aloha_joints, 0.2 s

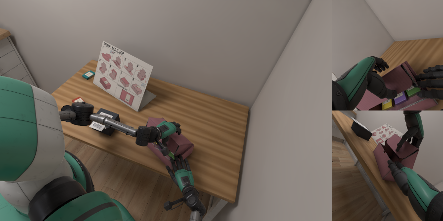R joints 9 59 -35 104 105 -31 -63, 420 -168 25, 20 33 -93, 48 79 38, 29, tips 55 104 74, 27 142 97, 3 153 102, -18 147 94, -40 123 85. L joints 51 18 -70 105 1 -85 70, 502 -43 146, 31 -1 -95, -95 2 -31, 72, tips 14 -2 124, 21 -88 125, 4 -89 125, -12 -90 122, -27 -87 110. Torso joints 357. Base. Camera 73 -373 937, 50 45 -74, 71 -70 6
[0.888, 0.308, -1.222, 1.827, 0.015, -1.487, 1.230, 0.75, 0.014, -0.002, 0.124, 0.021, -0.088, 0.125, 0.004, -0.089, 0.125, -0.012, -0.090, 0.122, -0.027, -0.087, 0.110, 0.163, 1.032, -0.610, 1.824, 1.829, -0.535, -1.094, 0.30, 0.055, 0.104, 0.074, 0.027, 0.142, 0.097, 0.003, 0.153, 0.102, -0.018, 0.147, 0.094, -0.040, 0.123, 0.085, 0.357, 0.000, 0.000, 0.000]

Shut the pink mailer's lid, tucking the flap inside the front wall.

[0.887, 0.306, -1.228, 1.823, -0.009, -1.485, 1.241, 0.61, 0.015, -0.003, 0.124, 0.021, -0.075, 0.125, 0.004, -0.076, 0.125, -0.012, -0.078, 0.122, -0.028, -0.079, 0.110, 0.194, 1.031, -0.642, 1.810, 1.790, -0.553, -1.040, 0.29, 0.055, 0.104, 0.074, 0.027, 0.143, 0.097, 0.003, 0.152, 0.103, -0.018, 0.134, 0.108, -0.040, 0.123, 0.085, 0.357, 0.000, 0.000, 0.000]
